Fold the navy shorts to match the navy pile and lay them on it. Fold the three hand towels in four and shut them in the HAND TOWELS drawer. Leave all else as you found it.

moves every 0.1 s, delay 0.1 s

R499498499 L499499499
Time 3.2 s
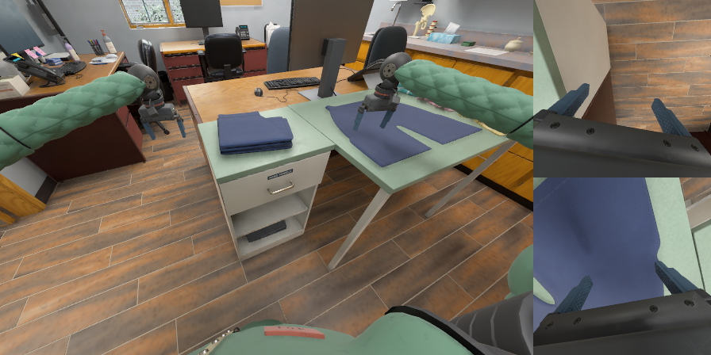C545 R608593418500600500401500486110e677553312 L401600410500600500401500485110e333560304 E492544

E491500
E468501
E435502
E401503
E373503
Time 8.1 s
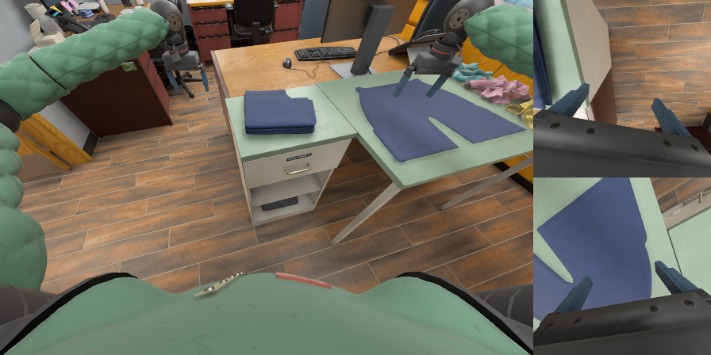C555 R633588404500600500400500499110e686551289 L427595425500600500400500499110e345557329 E500554

R499478499e497481507 L499479499e505482504
R499476499e497479507 L500477500e505480504
R499474499e497478507 L499475499e505479505
R499478499e497482507 L499479498e505483505
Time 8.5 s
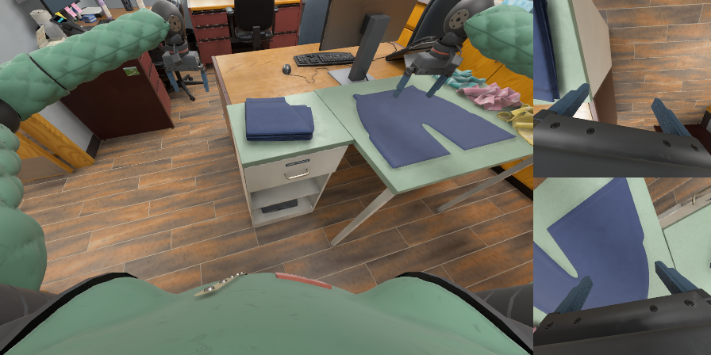C555 R633589404500600500400500499110e686551289 L427595425500600500400500499110e345557329 E500554

R499481499e497486507 L499482499e505486504
R499479499e497483507 L499479500e505483504
R499475499e497479507 L499476499e505479504
R499475498e497478507 L499475498e505479505
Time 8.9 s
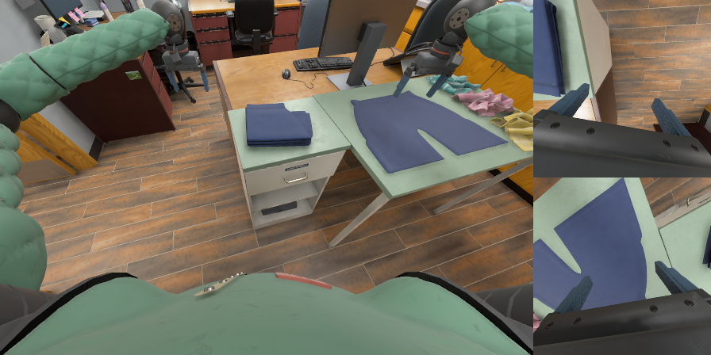C555 R633589404500600500400500499110e686551289 L427595425500600500400500499110e345557328 E500554

R499478498e497482508 L499479498e505482504
R499478499e496482508 L499479499e506482506
R499479500e496481508 L499480499e506482505
R499477499e497479508 L499477499e506481505
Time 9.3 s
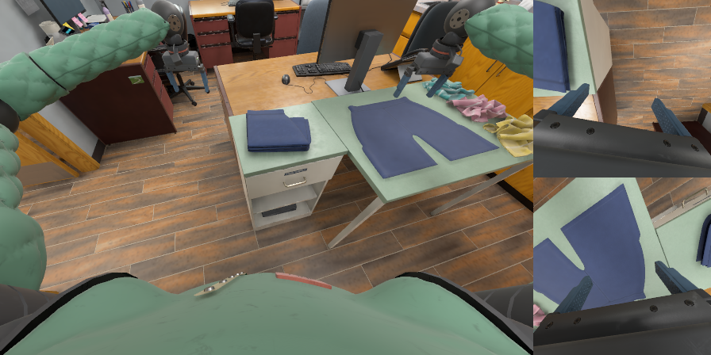C555 R633588403500600500400500499110e687551289 L427595425500600500400500499110e345556328 E500554

R499475498e497479507 L499476499e505480504
R499472498e496478508 L499473499e505478505
R499476499e496480508 L499476499e505480505
R499480499e496483508 L499480499e506484505
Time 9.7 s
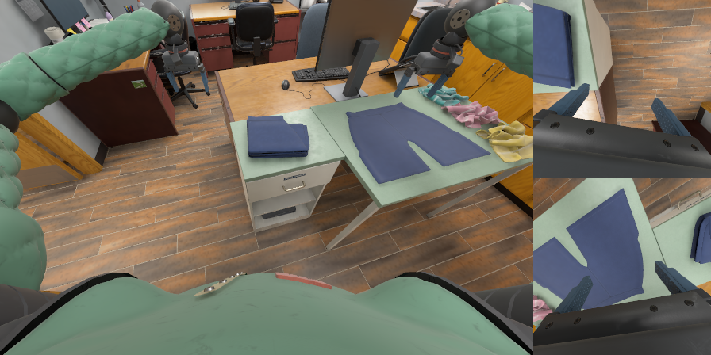C555 R633588403500600500400500499110e687551289 L427595424500600500400500499110e345556328 E500554

R499478499e496481508 L499479499e506482505
R499475499e496478508 L499477499e505479505
R499477499e496480508 L499478498e505481505
R499481498e496484508 L499482498e506485505
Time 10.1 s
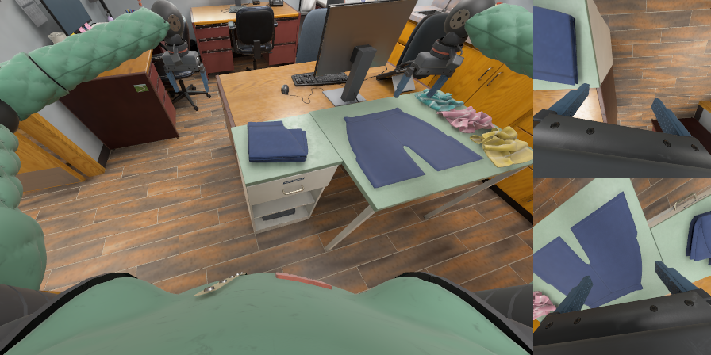C555 R634588403500600500400500499110e687550288 L427595424500600500400500499110e345556328 E500554

R499486499e497486508 L499486499e506487505
R499490499e496490508 L499491499e506490506
L499496499e505497505
Le506501506
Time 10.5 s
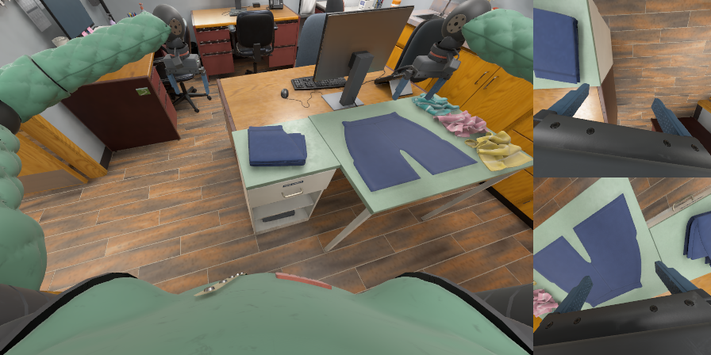C555 R634590403500600500400500499110e687550289 L427597424500600500400500499110e345556328 E500554

hold
hold
hold
hold
B500499500
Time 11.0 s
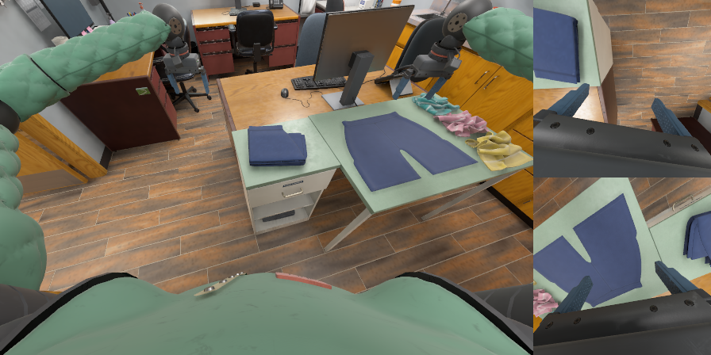C555 R634590403500600500400500499110e687550288 L427597424500600500400500499110e345556328 E500554

B500496501
R499498499 B501492501
B501489502
B501486502
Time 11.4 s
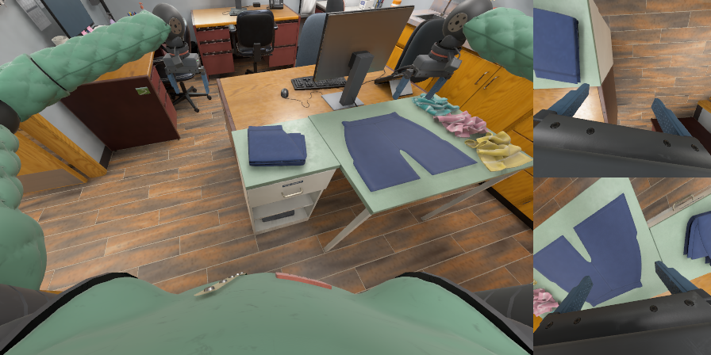C555 R634590403500600500400500499110e687550288 L427597424500600500400500499110e346556328 E500554

B501482503
B502478503
B502476504
B502473505
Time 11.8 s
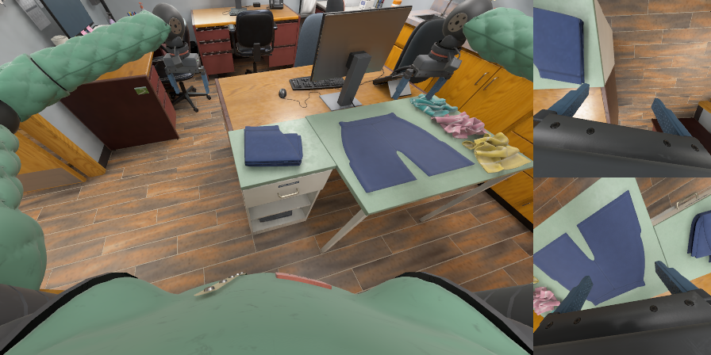C555 R634590403500600500400500499110e687550288 L427597424500600500400500499110e346556328 E500554

B502469505
B503467505
B503463506
B503462507
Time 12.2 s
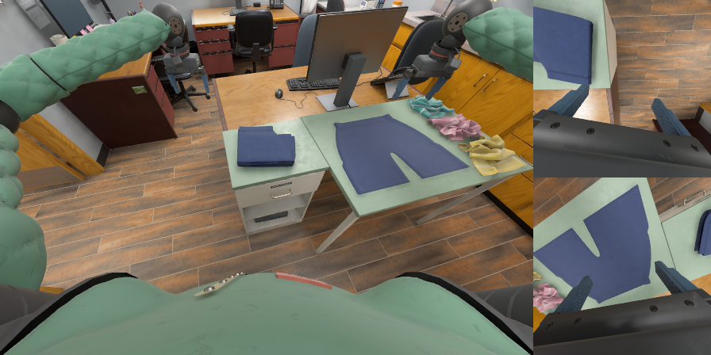C555 R634590403500600500400500500110e687550288 L427597424500600500400500499110e346556328 E500554

B503459507
B503456507
B503453507
B504451508
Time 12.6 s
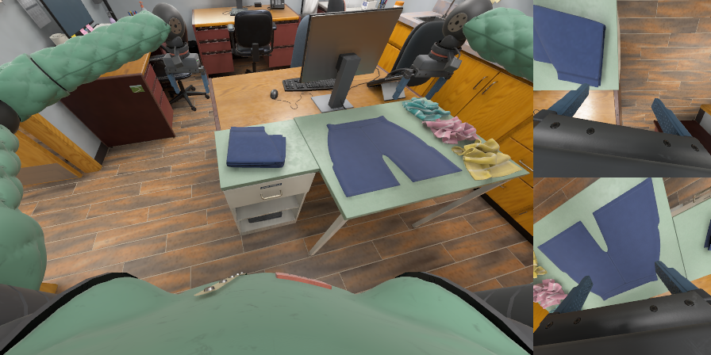C555 R634590403500600500400500500110e687550288 L427597424500600500400500499110e346556328 E500554

B504449508
B504448509
B504446509
B505443509
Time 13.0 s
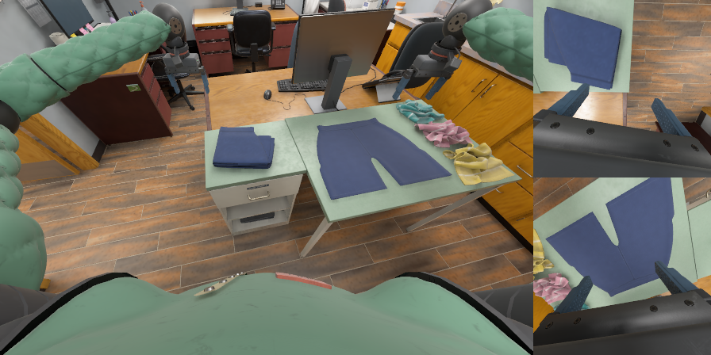C555 R634590403500600500400500500110e687550288 L427597424500600500400500499110e345556328 E500554

B505441509
B505440510
B505439510
B505439510
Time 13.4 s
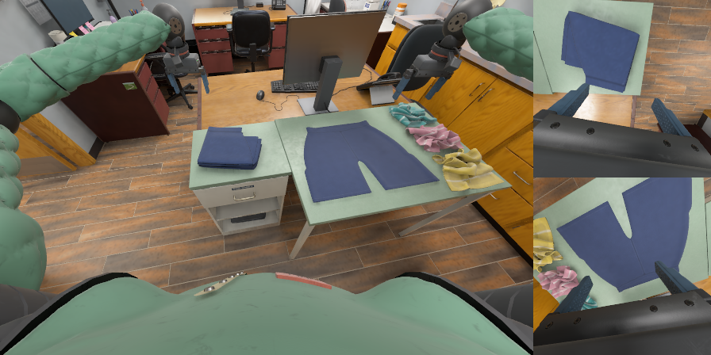C555 R634590403500600500400500499110e687550288 L427597424500600500400500499110e345556328 E500554

B505438510
B505436510
B505436510
B505436511
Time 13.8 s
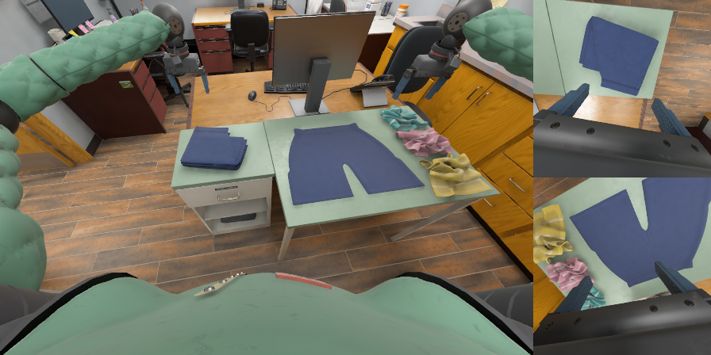C555 R634590403500600500400500499110e687550288 L427597424500600500400500499110e345556328 E500554

B505436511
B505435511
B505437510
B505437510
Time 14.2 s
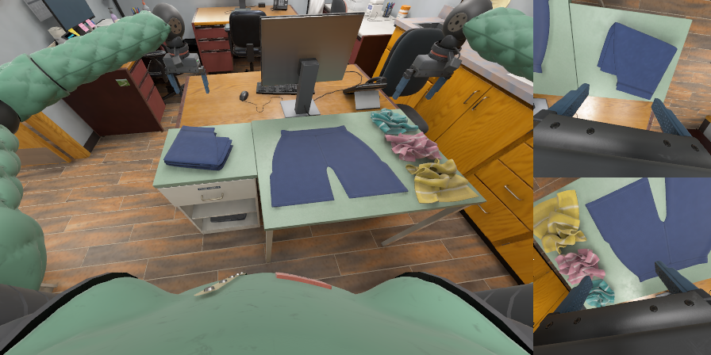C555 R634590403500600500400500499110e687550288 L427597424500600500400500499110e345556328 E500554

B505436510
B505438510
B505439510
B505440510
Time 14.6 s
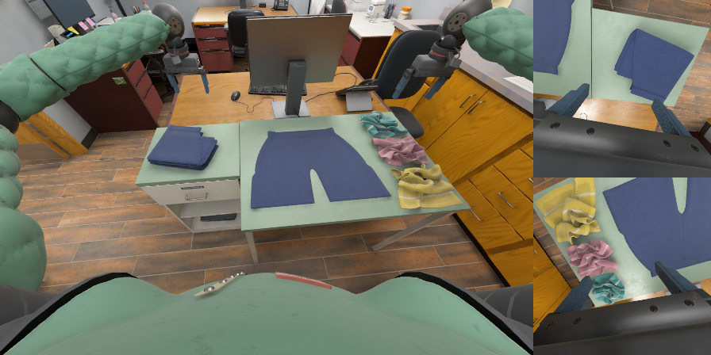C555 R633590403500600500400500499110e687550288 L427597424500600500400500499110e345556328 E500554

B505440510
B505443509
B505445509
B504447509
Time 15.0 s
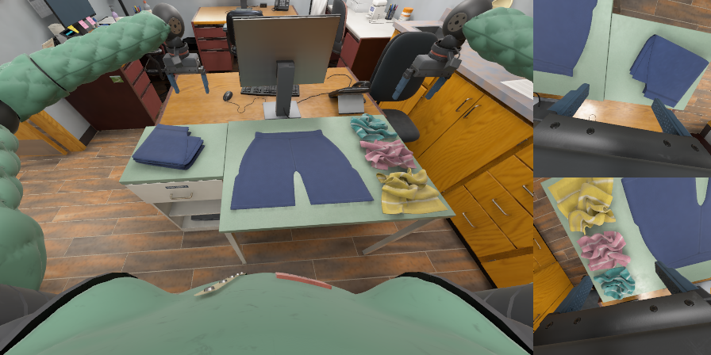C555 R633590403500600500400500499110e686550288 L427597424500600500400500499110e345556328 E500554

B504449508
B504450508
B504453508
B503455508
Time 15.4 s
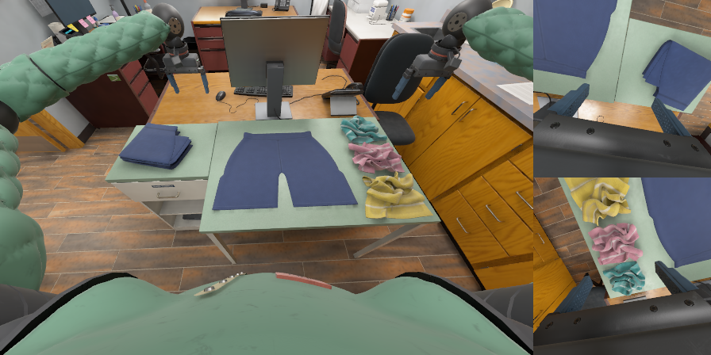C555 R633590403500600500400500499110e686550288 L427597424500600500400500499110e345556328 E500554

B503458507
B503459506
B503463506
B503467506
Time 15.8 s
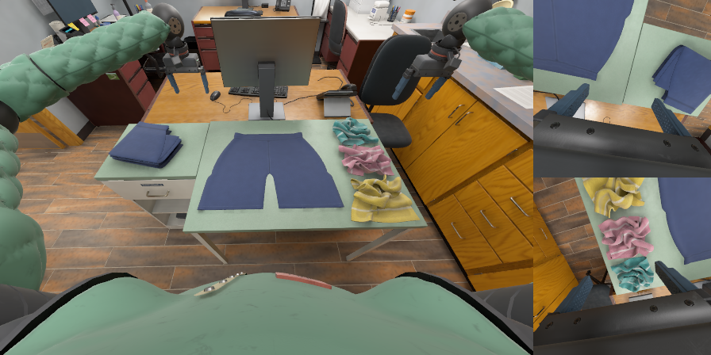C555 R633590403500600500400500499110e686550288 L427597424500600500400500499110e345556328 E500554

B503469505
B502471504
B502474504
B502478504
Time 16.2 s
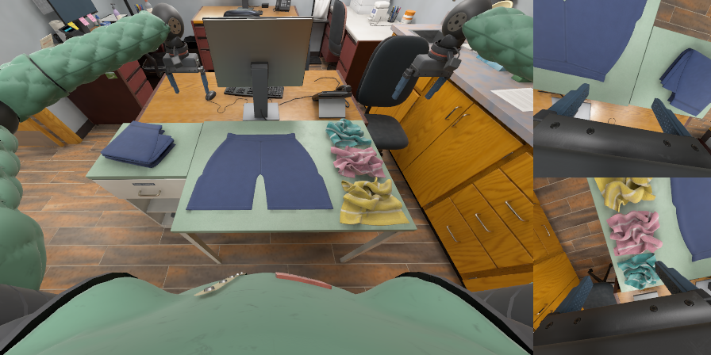C555 R633590403500600500400500499110e686550288 L426597424500600500400500499110e345556328 E500554

B501481503
B501485503
B501488502
B501492501
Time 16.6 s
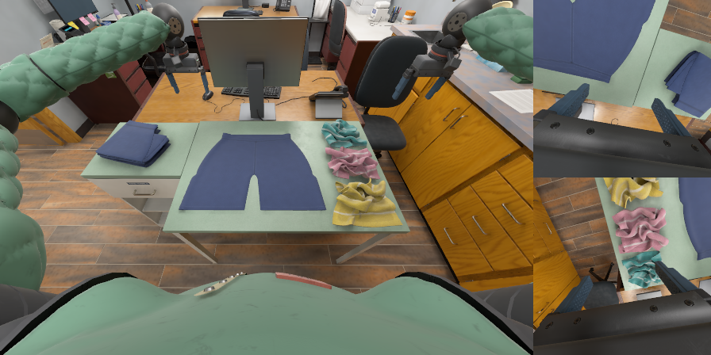C555 R633590403500600500400500499110e686550288 L426597424500600500400500499110e344556328 E500554

B500495501
hold
hold
hold
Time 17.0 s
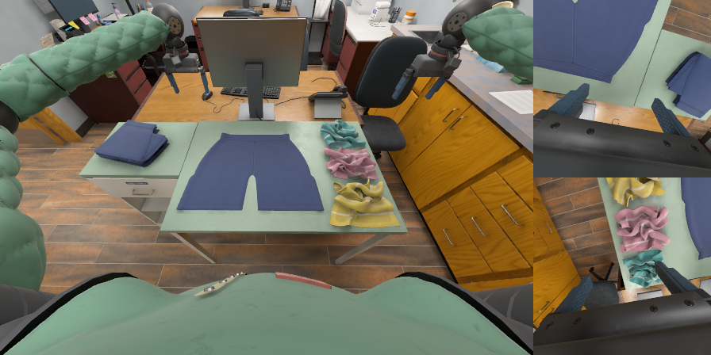C555 R633590403500600500400500499110e686550288 L426597424500600500400500499110e344556328 E500554

hold
hold
R490501496 L500501499
R480504493500500500496 L500504500500500500496
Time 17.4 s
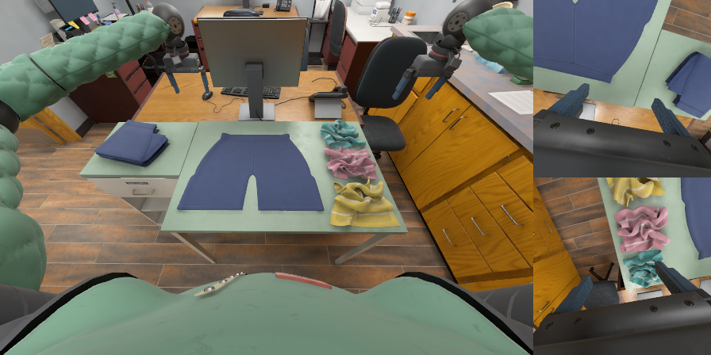C555 R634590403500600500400500500110e687550288 L427597424500600500400500499110e345556328 E500554

R468508490 L500508500
R460510488500500500493 L501511501500500500495
R454512487 L502512502
R452514486500500500497e491505519 L502513502500500500497
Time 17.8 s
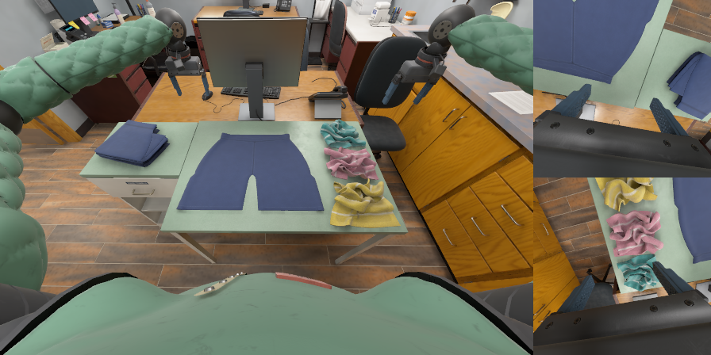C555 R622594400500600500400500500103e686551291 L427600425500600500400500499104e345557328 E500554

R451514485 L502513501
R449514484500500500497 L502514501500500500497
R451514485 L502512502
R449515485500500500497 L503513502501500500497
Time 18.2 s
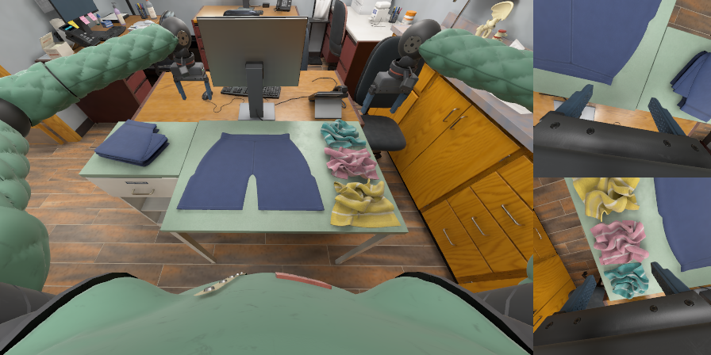C555 R602600394500600500400500500097e683553296 L429606426499600499400499499098e347560329 E500554

R449514485e483508528 L503514502e508505507
R449515484500500501497 L503514501500500500497
R450514485 L502513501
R450515485500500500497 L503513501500500499497
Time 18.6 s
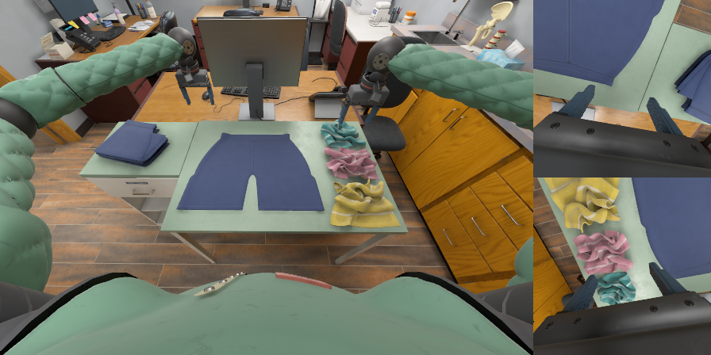C555 R581607388500600500400500500091e677556306 L430612427499600500400499499092e348562330 E500554

R449514485 L503513502
R450515485500500500497e475511532 L502513502500500500497
R450515485e472511533 L503513502
R451514485500500501497e471512532 L503513502501500500497
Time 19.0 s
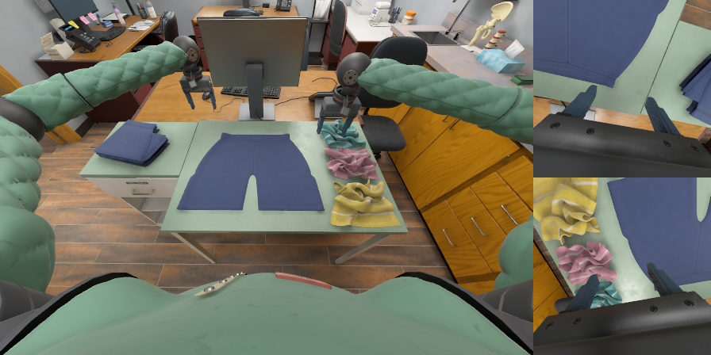C555 R561614382501600500400501500085e669561317 L432618428500600499400500499086e350565331 E500554

R450515484e467515533 L503513501
R450514485500500500497e466514533 L502513501500500500497
R450514485 L503512502
R452515485500500500497 L504513502500500500497
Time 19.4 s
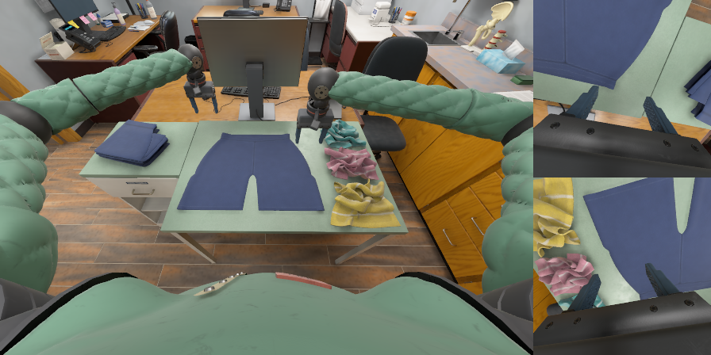C555 R540620376500600500400500500079e657565330 L433624430500600500400500499080e352567332 E500554

R451515484 L504513502
R451515485500500501497 L504513501500500500497
R451515485e459516526 L504513501
R452514485501500500497e457515525 L504512502501500500497
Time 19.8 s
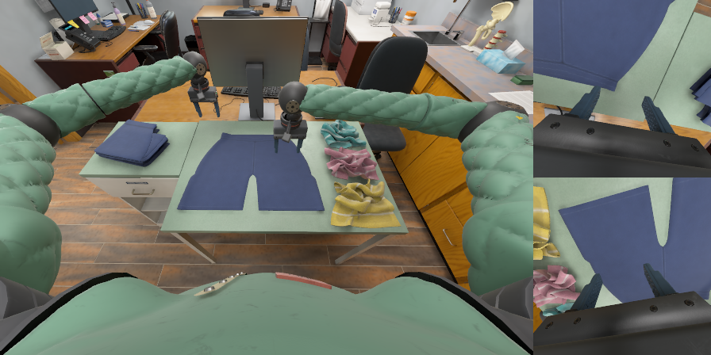C555 R519627370500600500400500500073e642572341 L435631431500600499400500499074e354570333 E500554

R451514485501500500500e454516524 L504512502
R452515485500500500497e455517521 L503512502500500500497
R451515485e455518519 L504513502
R452515485500500501497e453517517 L505513502500501500497
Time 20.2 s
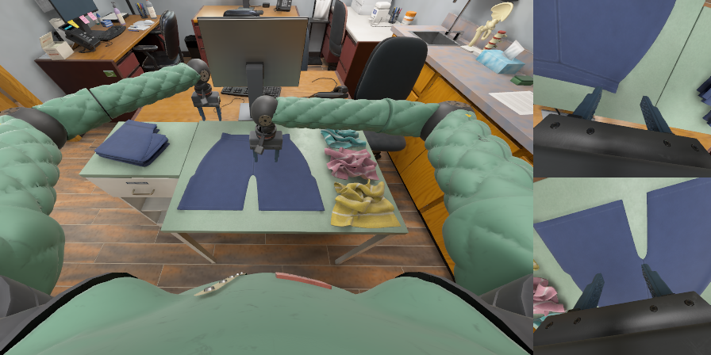C555 R499634364501600500400501500067e624578351 L436637432500600500400500499068e356573334 E500554

R452515485 L505513502
R452514485500500500497 L505512502501500500497
R453514485500500500500 L504512501
R451515484 L504513501500500500497
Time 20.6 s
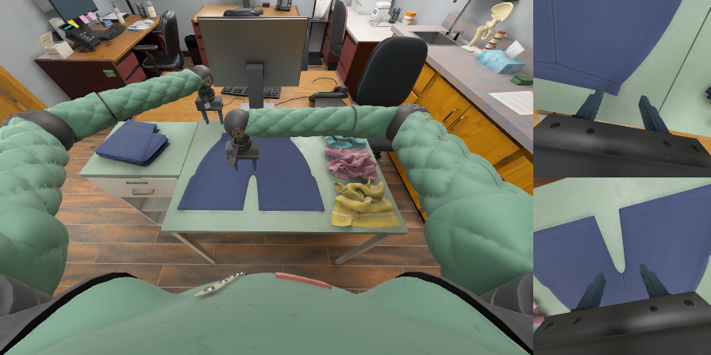C555 R479641358501600500400501500061e604584357 L438643433500600500400500500062e358575335 E500554

R453514485e452514507 L504513501
R452515484501500501494e450513505 L505513502500500500497
R452514486e450513503 L505512502
R453514485e450515500 L505511502500500500497
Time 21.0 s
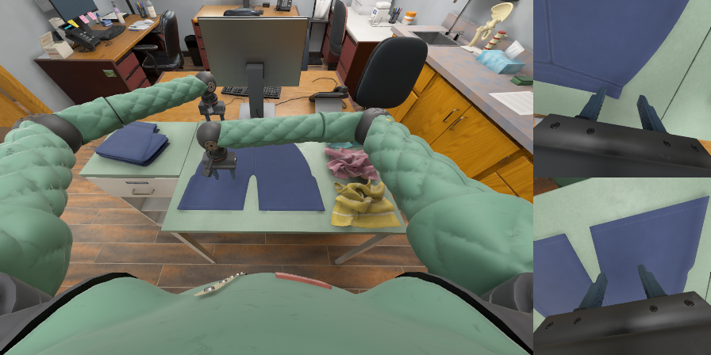C555 R458648352501600500400501500055e583590361 L439649434500600500400500500056e361578336 E500554

R452514485e449515498 L505513502
R452514485500500500494e449514496 L504513502501500500497
R452515485e449511495 L504513502
R452515485 L504512502
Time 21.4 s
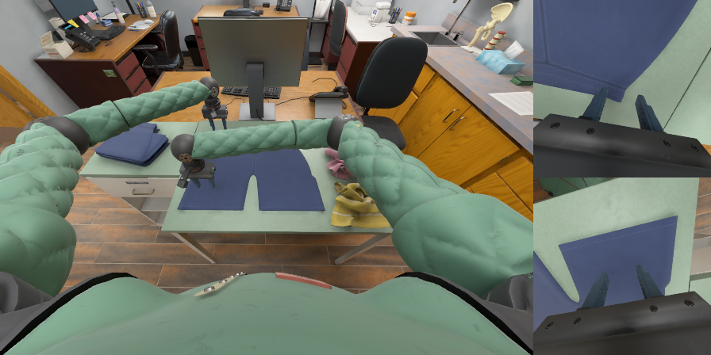C555 R438654347501600500400501500049e563595360 L441655436500600500400500500050e363581337 E500554

R457512487 L504510502
R462510487500500501497 L504509501500500501497
R472507491 L503506500
R480505493 L503504500500500500500
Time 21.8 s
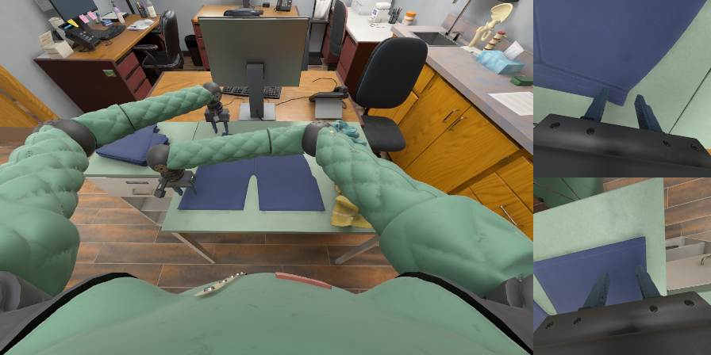C555 R420660341501600500400501500046e545599357 L442661437500600500400500500047e366583338 E500554

R491502496 Le508503505
R498500498 L502499499
hold
hold
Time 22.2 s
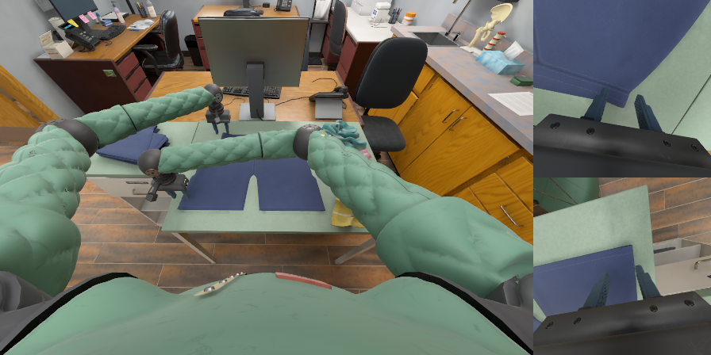C555 R415662340501600500400501500046e539601355 L443662437500600500400500500047e367584338 E500554

hold
hold
R501498499
R502497498 L502497498
hold
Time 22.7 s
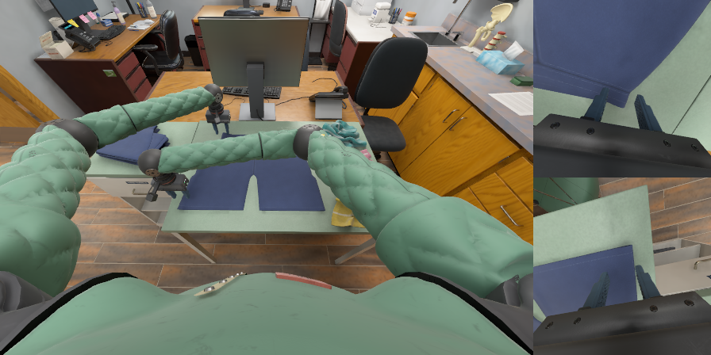C555 R415662340500600500400500500046e539601355 L443662437500600500400500500047e367584338 E500554

hold
hold
R501503499 L501502499
R502507499 L501507498
R503513500e500505498 L501513497
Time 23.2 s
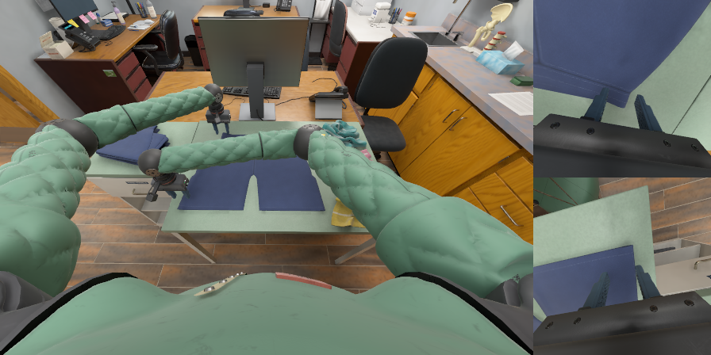C555 R415662340500600500400500500046e539601355 L443662437500600500400500500047e367584338 E500554

R503516500 L501516497
R503518500 L502518498
R502516499501500501500 L502516498
R502512500 L501512498
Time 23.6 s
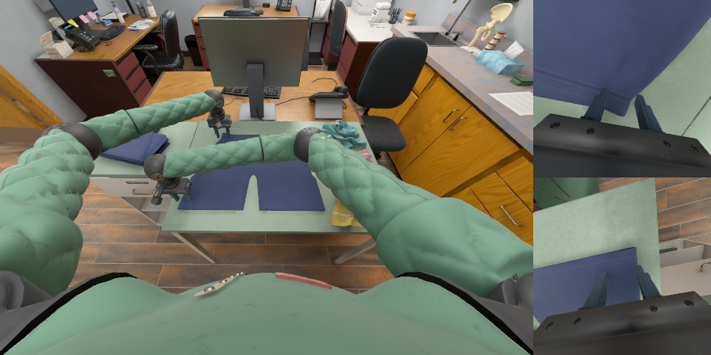C555 R416669340500600500400500500046e540604354 L443669436500600500400500500047e368587338 E500554

R502508499 L501508498
R501504499 L501503498
hold
L500498499500500501500
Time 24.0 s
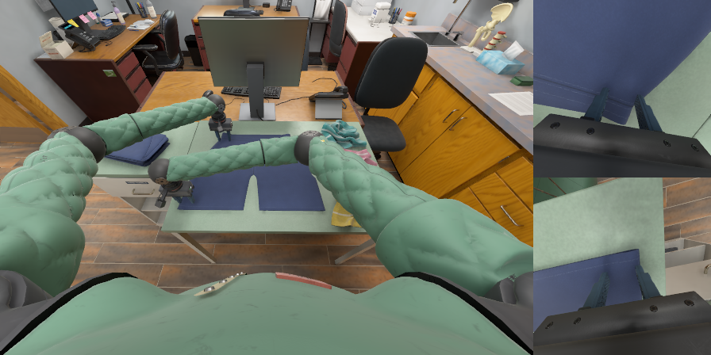C555 R416674340500600501400500500046e541606353 L444674436500600500400500500047e368589338 E500554

hold
hold
R501499499 L501499499
R501500499 L501501499
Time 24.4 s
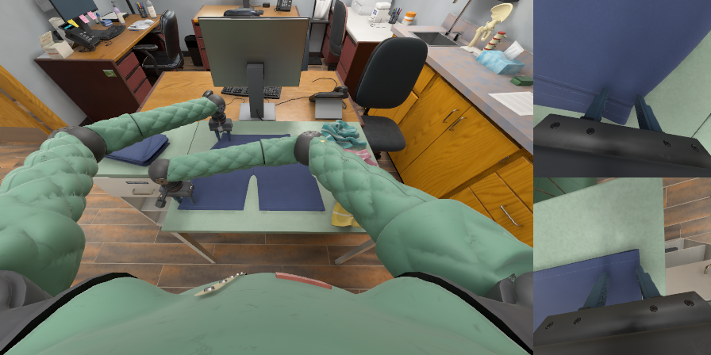C555 R416674340500600501400500500046e541606353 L443674436500600500400500500047e369589338 E500554

R501502499 L501502499
R501502499 L501502499
R501501499 L501501499
R501501499 L500501499
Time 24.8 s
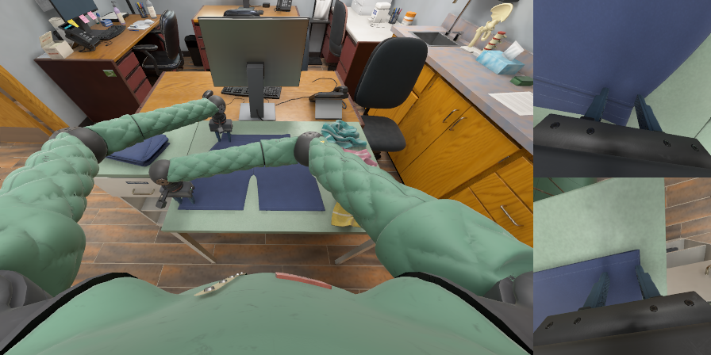C555 R416675340500600501400500500046e541606353 L444675436500600500400500500047e369590338 E500554

R501501499 L500501499
R501501499 L501502499
hold
R501501499500500500490 L500501499500500500490
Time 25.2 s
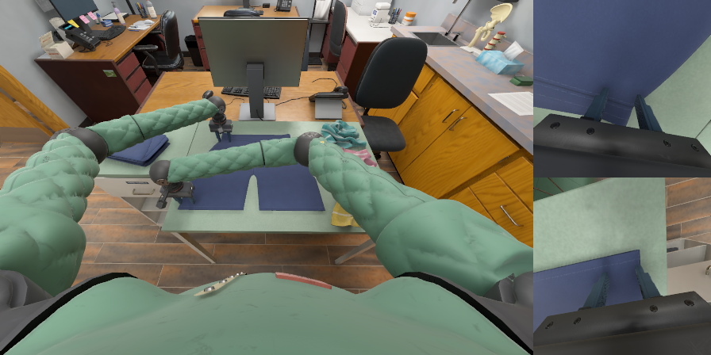C555 R416675340500600501400500500046e540607353 L443675436500600500400500500047e369590338 E500554

R501501499500500500490 L500501499500500500490
R501501499500500500490 L500502499500500500490
R500501499500500501503
R500501499500500501495 L500501499500500501495
